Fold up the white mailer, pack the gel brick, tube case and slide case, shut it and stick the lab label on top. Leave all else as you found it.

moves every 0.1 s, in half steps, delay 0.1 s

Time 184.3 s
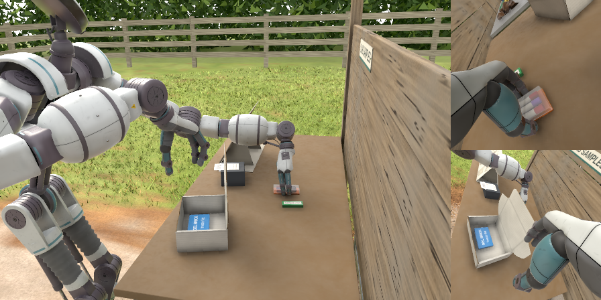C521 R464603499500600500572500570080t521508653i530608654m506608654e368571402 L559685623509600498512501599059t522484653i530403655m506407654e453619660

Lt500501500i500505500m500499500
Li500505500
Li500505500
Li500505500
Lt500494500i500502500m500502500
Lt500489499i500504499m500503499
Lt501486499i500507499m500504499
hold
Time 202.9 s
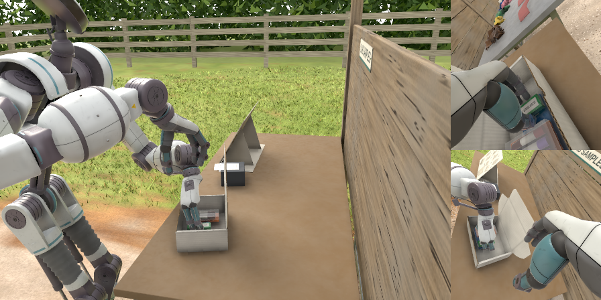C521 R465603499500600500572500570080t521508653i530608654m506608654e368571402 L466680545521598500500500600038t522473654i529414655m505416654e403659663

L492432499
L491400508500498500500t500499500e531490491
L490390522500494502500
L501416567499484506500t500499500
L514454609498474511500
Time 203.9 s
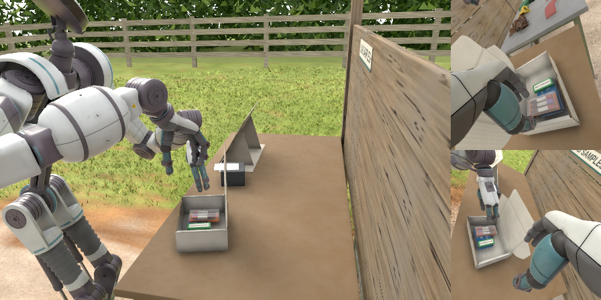C521 R465603500500600500572500570080t521508653i530608654m506608654e368571402 L469654578512599501473503596046t522475653i529409655m505409655e399650684

L525492638498468511500e443460581
L524490630500470510500e449458570
L519496614500474510500e453464559
L515494587499480506500e466472540
L510498559501486504500
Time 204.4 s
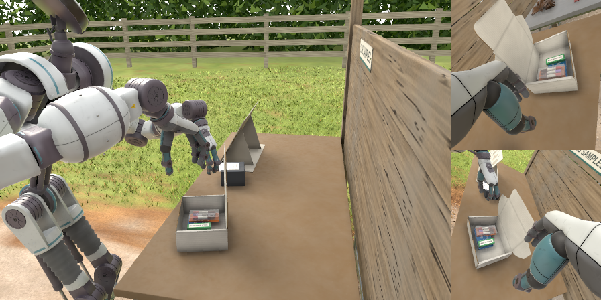C521 R465603499500600500572500570080t521508653i530608654m506608654e368571402 L475652611502600500449501586046t522475653i529409655m505409655e385641703

L505500530
hold
hold
L500500500500500500500
hold
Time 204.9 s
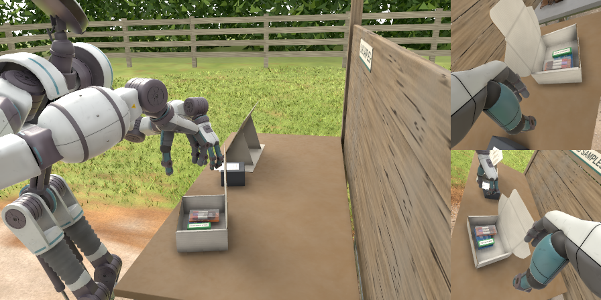C521 R465603499500600500572500570080t521508653i530608654m506608654e368571402 L476652619500600500444500583046t522475653i529409655m505409655e382638707

hold
B496498501
B485494504
B470488508
B456483512
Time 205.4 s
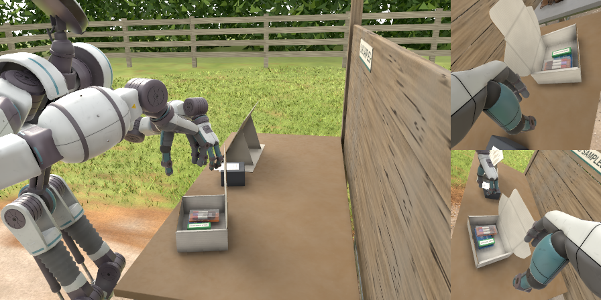C521 R464604499500600500572500570080t521508653i530608654m506608654e366571402 L475652619500600500444500583046t522475653i529409655m505409655e379638707

B448479514
B447478514
B453481512
B465486509
B482493505
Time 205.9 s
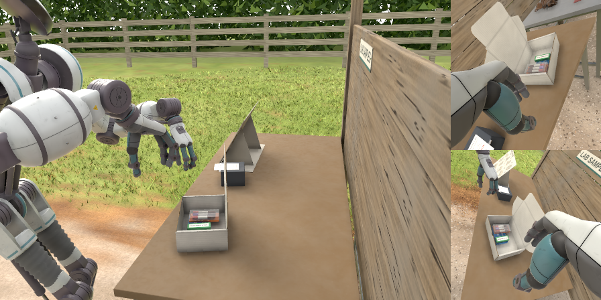C521 R440603497501600500569500573080t521508653i530608654m506608654e349571396 L446651617501600500440501580046t522475653i529409655m505409655e348638701

hold
hold
hold
hold
hold
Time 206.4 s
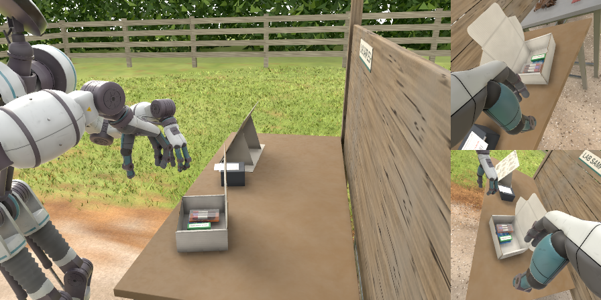C521 R438604497500600500568500573080t521508653i530608654m506608654e346571394 L443652617500600500439500579046t522475653i529409655m505409655e343638700

hold
hold
hold
hold
hold
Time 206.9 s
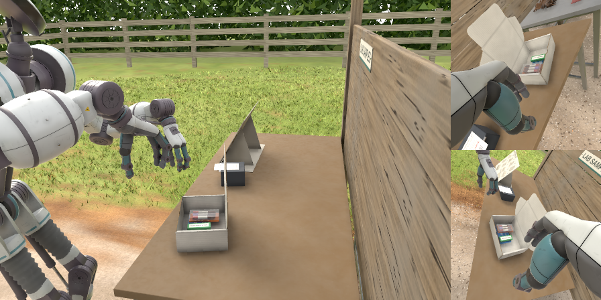C521 R437603497500600500568500573080t521508653i530608654m506608654e346571394 L442652617500600500439500580046t522475653i529409655m505409655e343638700

R517496519503508493500t501504500i500497500m500498500 L514502475498512498500t500501500i500499500m500498500
R539494540506518487500t501507500i500493500m500494500 L532506450494528499500
R564492564509526482500t500510500i500491500m500491500 L554512422491542497500
R578492576510532478500t500511500i500490500m500489500 L566514410489550498500e602524434
R584490587512534474500t500509500i500495500m500490500 L572516398489554496500e612526418
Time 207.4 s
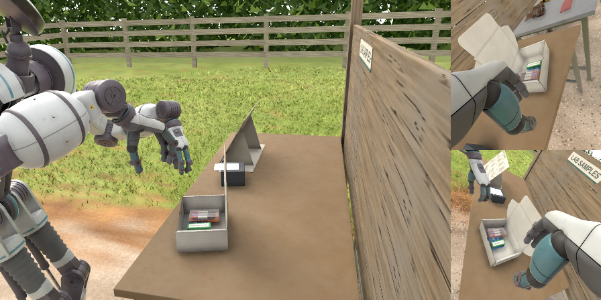C521 R444602503507600503575493566068t522514653i530602654m506603654e353576397 L447653608501600497453504588048t522476653i529408655m505408655e352640695

R582488589511536472500t500503500i500495500m500495500 L570514397487556496500e613518412
R582486591511538472500t500502500i500495500m500497500 L559518407489550496500e600512418
R585486593513538469500t500498500i500499500m500499500 L548522425491540495500
R585488595513538469500t500503500i500498500m500498500 L529534457493524497500
R585486595511538470500t500500501m500499500 L513536484
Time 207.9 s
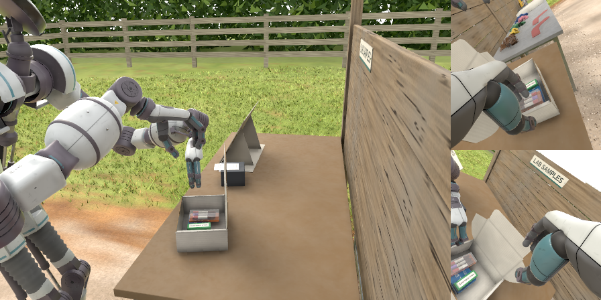C521 R467599525530595506587470538051t521522653i530593654m506593654e379593413 L463657584500599488496512599048t522476653i529408655m505407655e378644675

R583486595511538470500t500501500 L500526500
R581490594511536472500t500507499i500495499m500497499e586558625
R573500581510532474500t500501500i501500500m501500500e568548614
R560510565507526479500i500501500m500501500e549540595
R535526539504516485500e520536557
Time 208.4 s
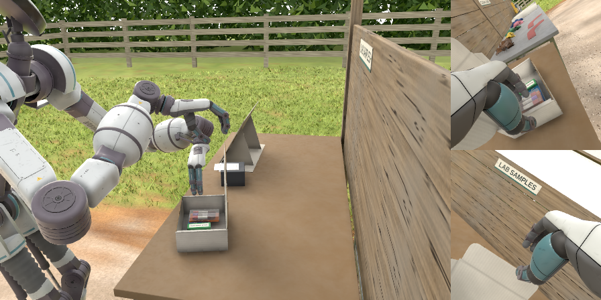C521 R488596547552586503585448507044t522526653i530590654m506591654e402608442 L465662582500599486500514599048t522476653i529408655m505407655e379645672

R515532516t500499500e500524522
R500526500
hold
hold
hold
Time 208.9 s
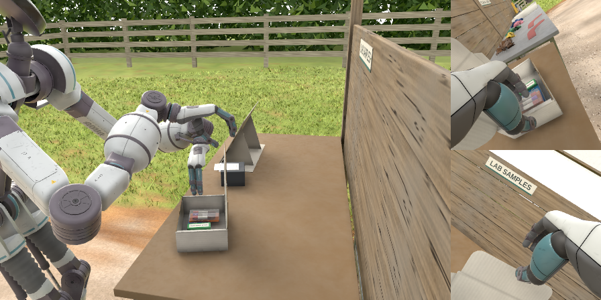C521 R493601552557582500582443501048t521524653i530592654m506592654e404614449 L465662582500599486500514599048t522476653i529408655m505407655e379645672

hold
R502500500
hold
hold
hold
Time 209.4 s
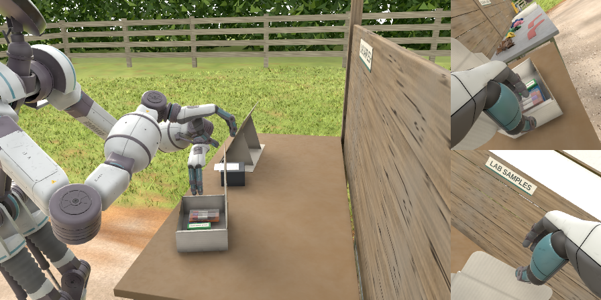C521 R493602552557582500582443501048t521524653i530592654m506593654e404614449 L465662582500599486500514599048t522476653i529408655m505407655e379645673

hold
R500518498t500504500i500498500m500497500 L500516498t500496500i500504500m500504500
R499540496t500505500i500496500m500496500 L497534496t500495500i500505500m500505500
R497556496t500505500m500496500 L495546495t500495500i500505500m500505500
R498554498t500504500i500496500m500496500e478520492 L495544497t500496500i500506500m500505500
R498546498t500504500i500496500m500496500 L498536498t500496500i500506500m500505500
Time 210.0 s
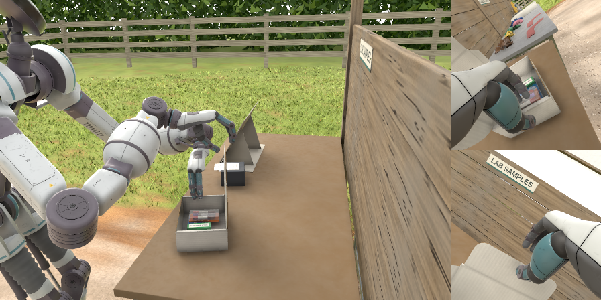C521 R493608551557582500582443501040t521528653i529589654m506589654e401617449 L464668582500599486500514599039t522471653i529413655m505412655e377647672

R498540498t500504500i500496500m500496500 L498530498t500496500i500506500m500505500
R500524498t500504500i500496500m500496500 L498516498t499496500i500506500m500505500
Rt500504500i500496500m500496500 Lt499496500i500506500m500505500
Rt500504500i500496500m500496500 Lt500496500i500506500m500505500
Rt500504500i500496500m500496500 Lt500495500i500506500m500505500
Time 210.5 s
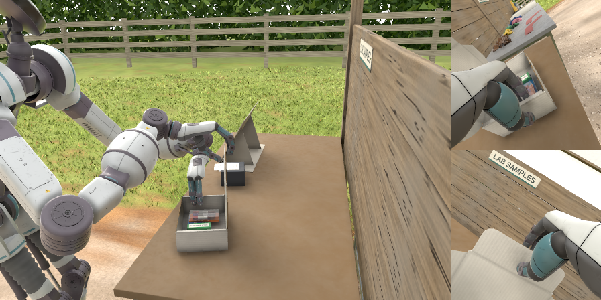C521 R493616551557582500582443501028t522534653i529582654m506583654e397620447 L464674581500599486500514599024t521466653i529422655m505420655e375648671

Rt500504500i500496500m500496500 Lt500495500i500506500m500505500
Rt500504500i500496500m500496500 Lt500495500i500506500m500505500
Rt499504500i500496500m500496500 Lt500495500i500507500m500505500
R498500500501500496500t499505500i500496500m500496500 Lt500495500i500501500m500506500
R484504501500500478500t500505500i500496500m500496500 Lt500500499i500499499m500506500
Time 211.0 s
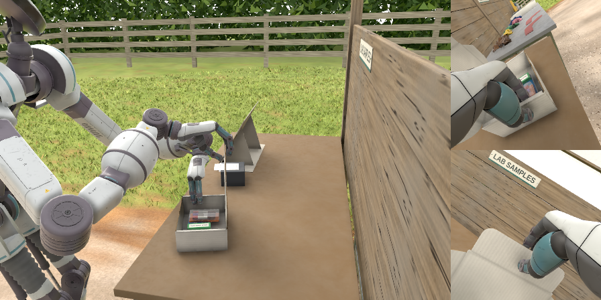C521 R493616551557582500582443501016t522540653i529576654m506576654e397620447 L464674581500599486500514599009t522459654i529431656m505428655e375648671

R469508499501500459500t500505500i500496500m500495500e452538482 Lm500506500
R459514499500500453500t500505500i500496500m500495500e442544479 Lt500492498i500508498m501502498
R459516499502500455500t500500499i501500500m500495500e442542483 Lt501485496i500512497m501503497
R467522499501500457500t500504498i500497499m500499499 Lt502480495i500514496m501505497
R476530500501500459500t501510496i500492497m500498498 Lm500505497
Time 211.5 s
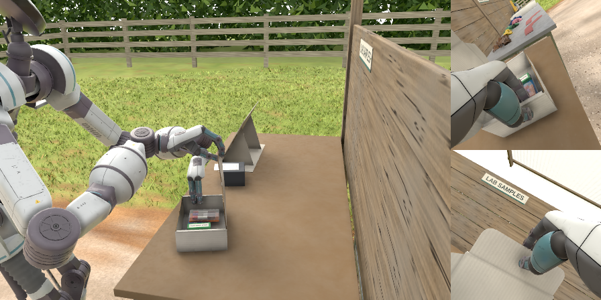C521 R487617551578562500562422500008t522545654i530574655m506571655e387628444 L464674581500599486500514599006t521458653i530432655m506431655e375648671

R486536500502500461500t501515495i499487495m500496497
R492544501502500463500i499486495m501494497e462534504 Lt502483494
R504552501500500465500t501511497i500487496e473528509
R514554500499500468500i500487496m501493497e484524515
R518554501499500472500t501506498e491522520
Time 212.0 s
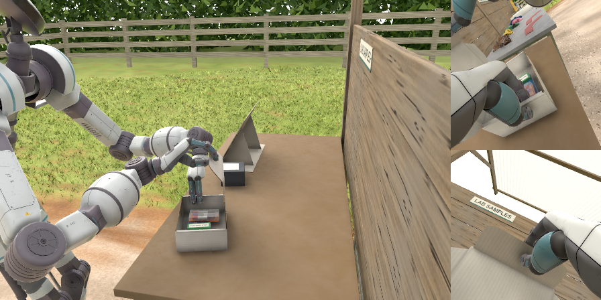C521 R484623551594534501534406500000t521553650i529572654m506572654e377637444 L464674581500599486500514599005t521457653i530432655m506431654e375648671

R518554501500500474500e496520523
R520550501502500473500e502516526
R518548501502500475500
R509544503501500480500
R498540502500500486500
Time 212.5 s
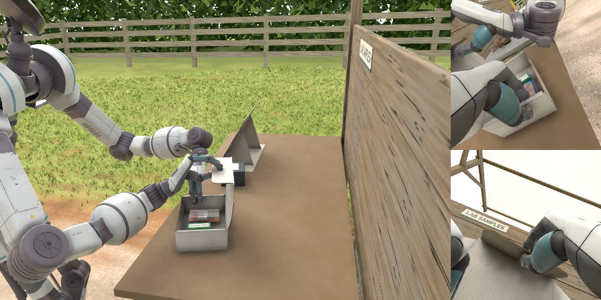C521 R487632551599513501513401500000t522551651i530570654m506571654e376641449 L464674581500599486500514599005t521457653i530432655m506431654e375648671

R498534500499500492500t502509497i500492497
R502532502500500498500
hold
R502518502 Li499514495
hold
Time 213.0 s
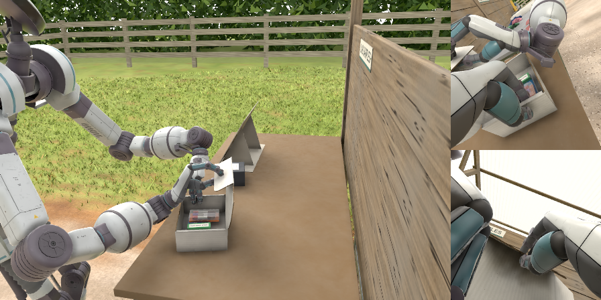C521 R488638551600501500501400500004t522549652i530573654m506574655e376643453 L464674581500599486500514599005t521457653i530432655m506431654e375648671

hold
R500506500t500505499i500494498m500495498 L502500500t501491498i499507498m500502499
R500500500t499500500i500499500m500499500 L502498500t500499500i500499500m500500501
R500494500t500499500i500501500m500501500 Lt500501500m500499500
R498490500
R496488501t500499500m500501500 L502498500t500500499i500500499m500499499
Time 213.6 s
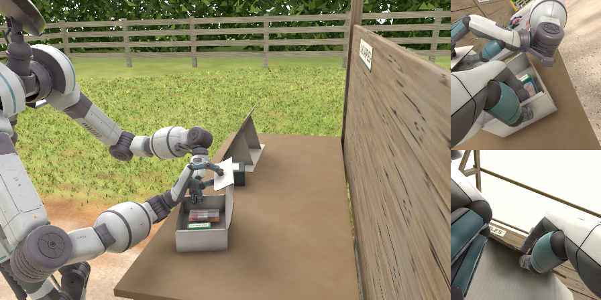C521 R488637551600503501503400500006t522549652i530574655m506575655e376643452 L464673581500599486500514599008t521459654i530431656m506430655e375648671

R490490502t500498500i500500499m500501500 L500498500t500500499i500499500m500498500
R468496501t500494500i500504499m500505499e490498488 L500496500t500504500i500495500m500495500
R443502498t500488501i500509500m500509499 L500490500t500508500i500489499m500492500
R423506489505498505500t500485501i500512500m500512499 L500468500t500510500i500487499m500490500
R418508471514494512500t500485501i500514500m500514499 L500444502498496502500t500510500i500487499m500489500
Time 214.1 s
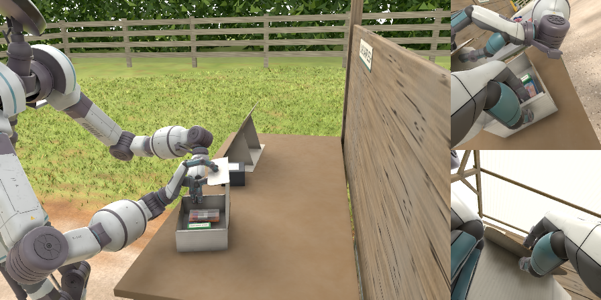C521 R482635551600503501503400500019t522542652i530581654m506582655e373643449 L464672581500599486500514599017t521463653i530426655m506425654e375648671

R431512431535486528500t500488500i499513499m500512499e432478422 L507430517489484508500t500510500i500489500m500489500
R453516390554478544500m499508499e424446389 L512434536478468516500i500492500m500491500
R479516362566472556500i500499500e420414365 L518450558464448526500t500503500
R495514353571470559500i500494501m499499500e406402366 L522466571453432532500
R515506351571470559500m500496500e413380373 L524478581448422537500t500499500
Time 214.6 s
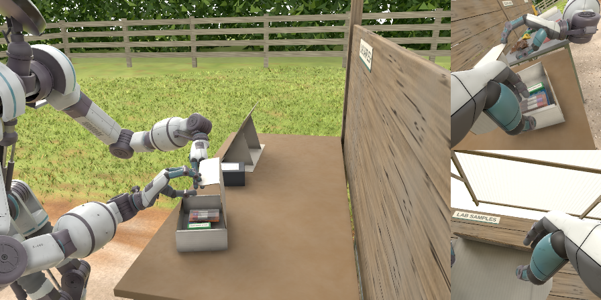C521 R467639532594527520533410470053t522526653i529597654m506600654e356634428 L466657586495596472478526594046t521476653i530409654m506410654e372647675

R532496355569472559500i500496500m500494500e434358385 L524476581446420538500
R549488358569472557500m500493501e455348402 L529472574445420536500e394546475
R557492371567474558500m500495501 L531474562445420536500e404550458
R573486406557478549500e492422463 L536470545447422535500e422548444
R586476447545482539500e521472492 L540464532449424535500e440546431
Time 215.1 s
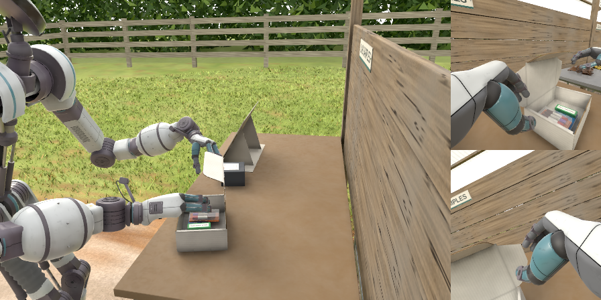C521 R474640499564542565577467445046t522525653i530591654m505592654e340601401 L473648602501571430418541541046t521475653i530409654m506409654e347658673

R578480483531488527500e538498508 L542466521451426535500e454550406
R564480495519492517500e542496509 L543464517451426533500e470554373
R537490502510496510500e530496507 L539464512456432530500e487546364
Re515498504 L532470509464442524500e496532395
L523476506472458517500e502514443
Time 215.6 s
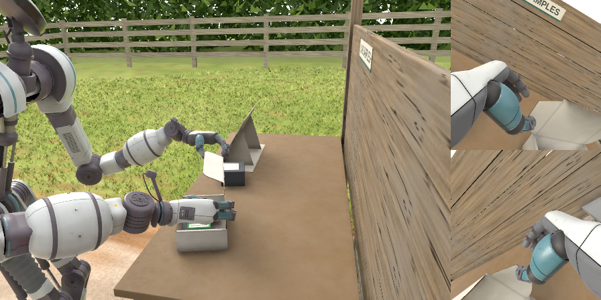C521 R490634492547534581587500450045t522525653i530591654m505591655e347597401 L485638607533542415405515471046t521475653i530409654m506409654e338669649

L515486506482470511500e502506475
L509492503491484506500e502502489
L504498499496492503500e501500496
L502500500
hold
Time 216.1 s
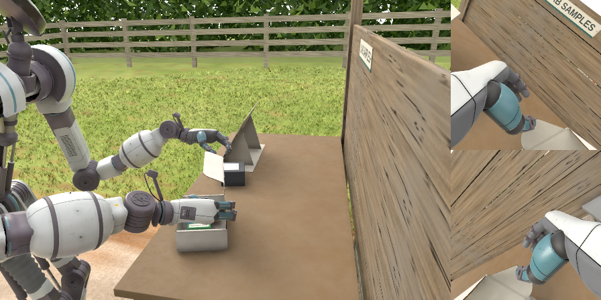C521 R490634493547534581586500450046t522525653i530591654m505591655e347596401 L489633609548534419414500449046t521475653i530409654m506409654e338671641

hold
hold
hold
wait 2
R502510522t500501500i500498500m500497500 L500510478500498500500t500497500i499502500m500502500e496500499
R503520544t500503500i500496500m500495500 L502520455500496500500t500495500i499504500m500505500e491502497
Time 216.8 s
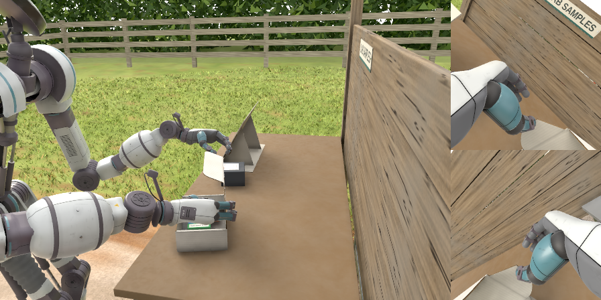C521 R490634492547534581586500450046t522525653i530591654m505591655e347597401 L489633608548534419414500449046t521475653i530409654m506409654e338671641

R506526558500502500500i500496500m500495500 L504526442i500504500e494502499
R509524553t500504500i500496500m500495500 L509524446500498500500t500496500i500504500m500505500e500500500
R508520549i500496500m500495500 L510522450t500496500i500504500m500505500e503500493
R507520541t499503500i500496500m500495500 L509520458500498500500i500504500m500505500e505500493
R500512526500510500500t499503500i500496500m500495500 L502512473500494500500t500496500i500504500m500505500e497504484
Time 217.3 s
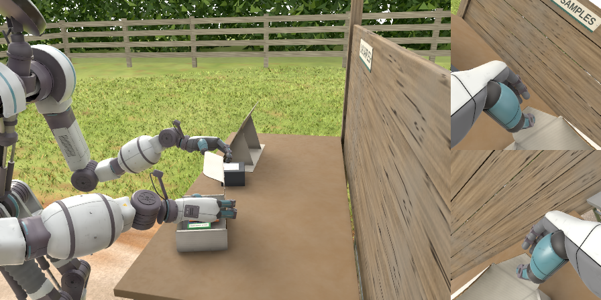C521 R491639503548534581586500449036t522529653i530586654m506585655e353605407 L491638598550534420415500447034t521469653i530414654m506415654e337671641

R494506513500522500500t500504500i500496500m500495500 L496504489500486500500t500496500i500504500m500505500e486508468
R489498506500532500500t500504500i500496500m500495500 L491500493500474500500t500496500i500504500m500505500e476514431
R489498506500538500500t500504500i500496500m500495500e490564536 L489500494500466500500t500496500i500504500m500505500e471514401
R489500506500540500500t500504500i500495500m500499500e486582549 L488502492502460500500t500496500i500504500m500505500e470514383
R487502506500540498500t500504500i500495500e489584555 L490500491502460500500t500496500i500504500m500505500e473508379
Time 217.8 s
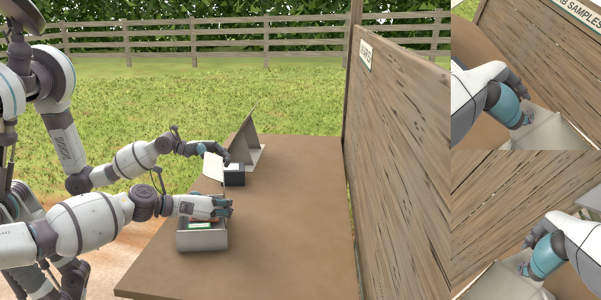C521 R491641508562535570575500433023t521534653i530579654m506576655e352616412 L490640593562534429425500434020t522463653i530421654m506424654e333674629

R485502507500538498500t500504500i500495500e497570551 L488504490500462502500t500499500i500505500m500501500e475502391
R483500507500534500500t500504500i500495500 L484502491500466502500t500501500i500505500m500500499e476498409
R485500509500530500500t500504500i500497500 L484502491500470500500i500505500e479496426
R486500511500528500500t500503499i500497499m500497499 L486502490500474500500i500505500e483496438
R486500513500526500500t501514496i500490496m501494497 L488502490500474500500i500505500e487494447
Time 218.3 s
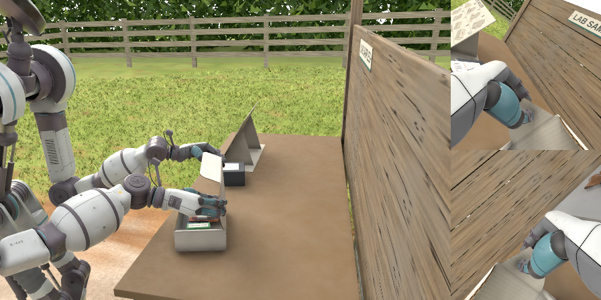C521 R488641508580534549552500414016t521539653i530573655m506577655e352632424 L488640592580534451448500415015t521461653i530428655m505424655e327674605

R486500513500526500500t503523492i500484494m501490496 L485502486500474502500t500494499i500503499m500503499e490492451
R486500515500524500500t504525491i499484494m501490496 L485502484502476500500t502483496i500509496m501506498e488492451
R484502515500522500500m500491496 L483502481502480500500t503473491i499515493m501509496e486492454
R481502519500516498500t504521492m500492497 L480502479500484498500t503474490i499515493m501510496e486496478
R480502524501510496500i500488495 L480500475t503476491i499515494m500510496e487502508
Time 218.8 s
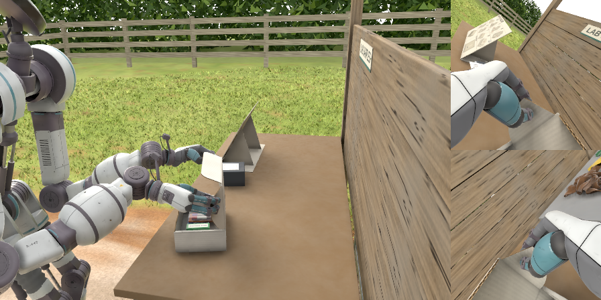C521 R484641511588534532534500406002t521547651i529566652m506572653e354642435 L485640590589534468466500406007t521456652i530433653m506426654e324673594

R478504528501504496500 L479502473499496496500e490506536
R479502532501498496500t504519493i500487495m500493498 L481502471499502494500t504481493e493508552
R482504536501492496500 L484502466497508496500t504481493i501515494e499510567
R484504535502486498500t503519493i500485495 L486502466498514498500e507508576
R488506535500486500500 L490504467500514500500t503480492i500517493m500504499e510506571
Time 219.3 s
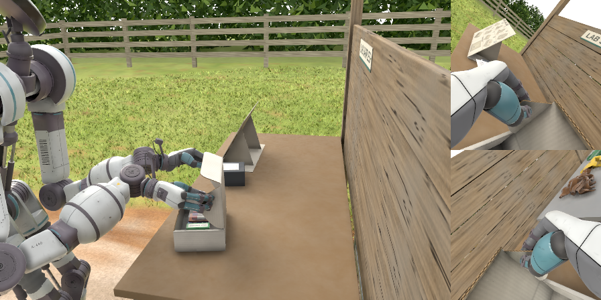C521 R479641517590531530531500405000t522549651i529567653m506568652e353646440 L479641584590531470468500405000t521452651i529434653m506432652e321674602

R489508532500486500500 L491506469500514500500e510502557
R491510530500488500500t501521491i499484493m500498499 L493506473500512502500t501478491i499516494m500501501e510502547
R494510525 L496508476500510502500e511500541
R498510523500492502500m500495497 L500506478e511500527
Lt501477490i499519492m501505497
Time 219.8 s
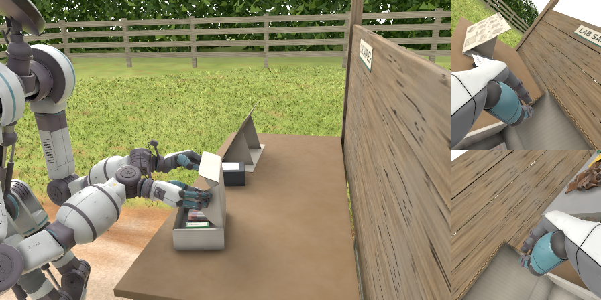C521 R477642522589530536537499407001t523549651i529572655m506570653e352646439 L477641579588530464462500407001t524453652i530431655m506433653e323675615

hold
hold
hold
R480524516504496497500 L484520489497514496500e491498568
R458542517505500493500e442534518 L464536490494518491500e478492621
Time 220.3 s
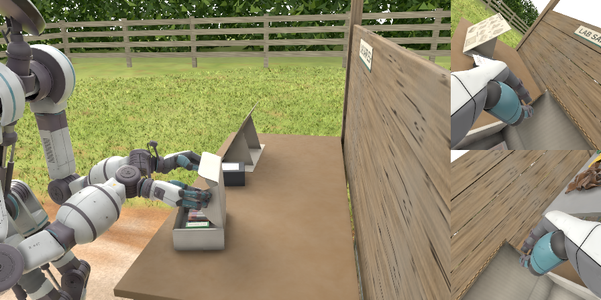C521 R476642523589530535537499407002t523550651i529572655m505570653e352646440 L477641579588530465463500407002t524453652i530430655m506432653e324675616

R442560518507498491500e403550529 L448556495494518489500e460488633
R445564513506492489500e386550534 L451562496494516489500e447486592
R455572508507490491500e382542532 L459570497494514491500e441488557
R464570504507490491500e391534537 L469566497495514493500e446488538
R472568505505490493500e405528538 L477564498495510495500e455490524
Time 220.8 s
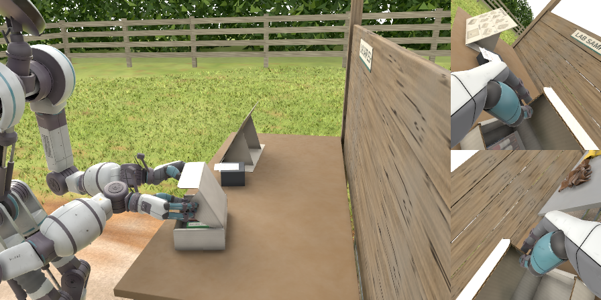C521 R464653523591520535536499407002t523550651i529572655m505571653e330656447 L465652580588519457456501410002t522452652i531429655m507431653e312673636

R481560505505492493500e423522537 L486556500495508495500
R489542506e455512524 L493538497
hold
R503508508
Lt506478491
